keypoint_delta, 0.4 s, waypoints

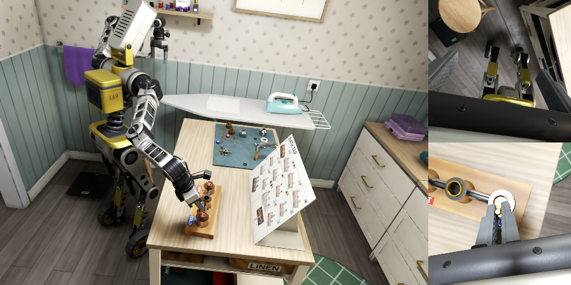R 29 722 713, 45 87 18, 36 0 -93, 7. L -287 494 1690, 0 100 0, 74 0 -67, 110. Base. Camera 852, 6 53 84, 99 -11 0

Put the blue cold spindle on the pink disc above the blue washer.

R513517506502500494498500507 L500500500 B500500500
